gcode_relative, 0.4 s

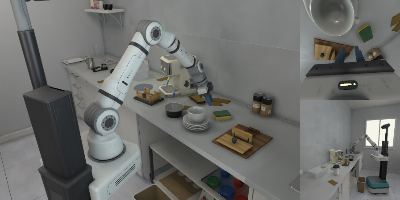R 660 -230 158, 27 -31 -91, 95 26 19, 30. Base. Camera -544 -682 758, 74 53 -41, 56 -83 -6

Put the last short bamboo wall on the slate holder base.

G91 G1 X-28.1 Y-86.0 Z-24.5 A-5.9 B4.4 C-14.6 S30.2
